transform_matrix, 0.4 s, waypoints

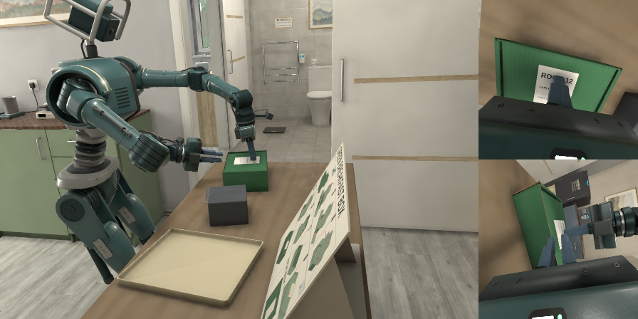R 432 -34 95, 92 30 -24, 26 0 97, 13. L 554 -33 89, 13 -1 -99, -3 -100 0, 0. Base. Camera 556 -1370 522, -4 95 -31, 100 2 -6
right matrix: -0.290 0.255 0.922 0.432 0.954 -0.002 0.301 -0.034 0.079 0.967 -0.243 0.095; gripper: 0.013
left matrix: 0.990 -0.035 0.133 0.554 -0.034 -0.999 -0.007 -0.033 0.133 0.002 -0.991 0.089; gripper: 0.000
base: 0.000 0.000 0.000

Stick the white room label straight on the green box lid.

right matrix: -0.289 0.249 0.924 0.424 0.954 -0.007 0.300 -0.034 0.081 0.968 -0.236 0.059
left matrix: 0.991 -0.027 0.133 0.554 -0.026 -1.000 -0.008 -0.034 0.133 0.004 -0.991 0.085
